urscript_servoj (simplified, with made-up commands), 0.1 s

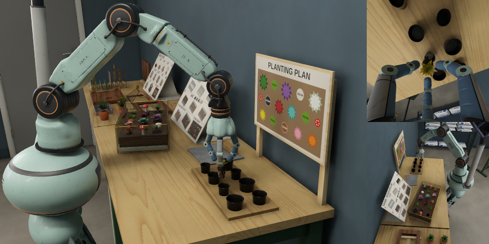R joints 31 38 89 3 49 25, 481 -288 133, 1 0 -100, 54 -84 1, 39, tips 0 -28 146, 23 14 146, -25 14 146. Torso joints 317. Base. Camera 60 -1293 626, 27 91 -32, 95 -30 -4
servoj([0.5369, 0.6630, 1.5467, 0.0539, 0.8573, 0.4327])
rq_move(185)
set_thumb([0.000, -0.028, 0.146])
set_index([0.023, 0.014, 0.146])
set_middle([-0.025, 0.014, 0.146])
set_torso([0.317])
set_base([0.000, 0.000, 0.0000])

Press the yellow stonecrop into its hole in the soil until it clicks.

servoj([0.4740, 0.5627, 1.6411, 0.0437, 0.8699, 0.5188])
rq_move(212)
set_thumb([0.000, -0.013, 0.141])
set_index([0.005, 0.002, 0.138])
set_middle([-0.006, 0.004, 0.137])
set_base([0.000, 0.000, 0.0003])
